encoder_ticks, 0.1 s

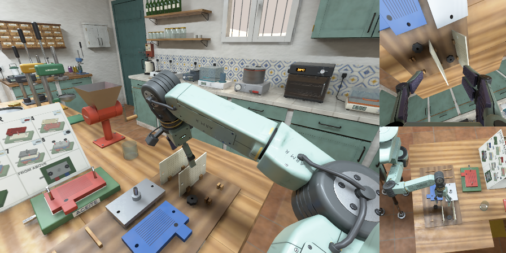R joints 94 111 -68 104 -87 101 -69, 614 -350 1046, 16 -36 -92, 97 -11 21, 86. Torso joints 607. Base. Camera 227 -58 1369, 70 -57 -43, -63 -77 0
3117,3312,1271,3226,1057,3194,1258,86,607,0,0,2048

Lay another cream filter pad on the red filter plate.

3132,3310,1266,3181,1071,3225,1006,86,606,0,0,2048
